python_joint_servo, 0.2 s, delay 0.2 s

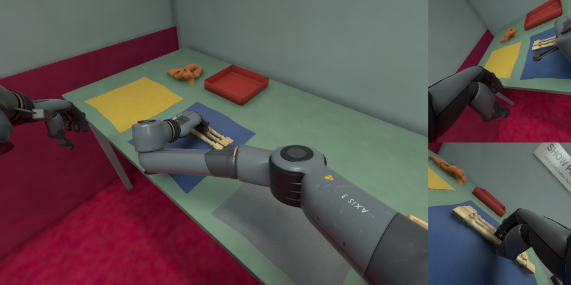R joints 74 1 -84 63 18 -104 112, 637 92 26, 35 -28 -89, 74 -51 45, 15, tips 16 28 124, 25 60 125, 6 59 124, -14 58 121. L joints 23 136 -37 138 78 -25 58, 483 380 141, 4 0 -100, -100 -7 -4, 44, tips 17 -17 123, 26 -77 124, 6 -77 125, -15 -77 121. Torso joints 539. Base. Head 3 46. Camera 131 4 495, 70 3 -72, 5 -100 0
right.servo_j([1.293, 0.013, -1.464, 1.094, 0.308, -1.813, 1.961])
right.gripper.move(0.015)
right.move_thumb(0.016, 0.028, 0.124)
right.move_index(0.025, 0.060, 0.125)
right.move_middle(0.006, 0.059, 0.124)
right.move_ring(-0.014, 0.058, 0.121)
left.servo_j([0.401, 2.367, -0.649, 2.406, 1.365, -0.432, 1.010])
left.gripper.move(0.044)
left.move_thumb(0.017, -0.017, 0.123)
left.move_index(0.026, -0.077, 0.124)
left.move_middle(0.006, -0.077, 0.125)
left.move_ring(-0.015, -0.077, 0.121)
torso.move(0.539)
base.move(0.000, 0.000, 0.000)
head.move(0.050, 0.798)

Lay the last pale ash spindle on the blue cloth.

right.servo_j([1.293, 0.017, -1.463, 1.087, 0.308, -1.803, 1.956])
right.gripper.move(0.001)
right.move_thumb(0.017, 0.039, 0.121)
right.move_index(0.025, 0.055, 0.123)
right.move_middle(0.006, 0.054, 0.123)
right.move_ring(-0.014, 0.057, 0.120)
